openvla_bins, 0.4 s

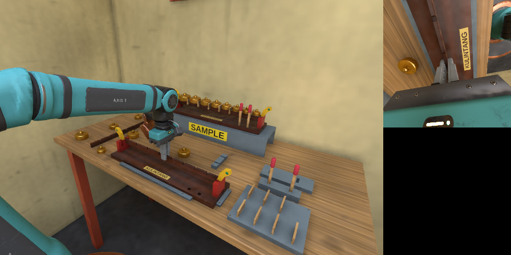R -100 108 771, -1 91 41, -57 33 -76, 6. Base. Camera 479, 1 -91 -41

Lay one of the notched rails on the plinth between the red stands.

128 128 129 128 128 128 49 128 128 128
